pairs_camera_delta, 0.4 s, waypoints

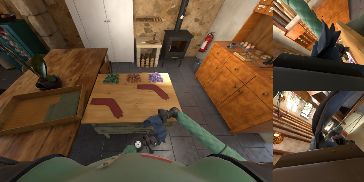R 118 223 741, -96 21 -18, 19 97 15, 4. L 202 293 660, 94 -27 22, -26 -12 96, 4. Base. Head 0 50. Camera 1609, 0 -64 -77

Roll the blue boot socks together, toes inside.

R: position x=-1 y=-7 z=-3 rotation rx=+9.1 ry=-3.1 rz=+0.6 grip=-3 | L: position x=+0 y=+15 z=+18 rotation rx=-15.8 ry=+4.7 rz=-3.7 grip=-4 | base forward=+0 left=+0 turn_left=+0.0
